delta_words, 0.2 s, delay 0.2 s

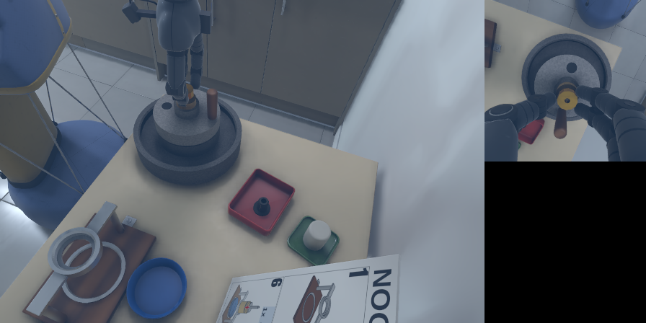R -79 403 474, -1 100 0, 9 0 100, 29, tips 0 -26 176, 15 25 178, -15 26 178. Camera 577, 6 80 60, 100 -8 0

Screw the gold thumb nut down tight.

R right 1 up 1 ccw 45 close 7t500503500i500496500m500495500
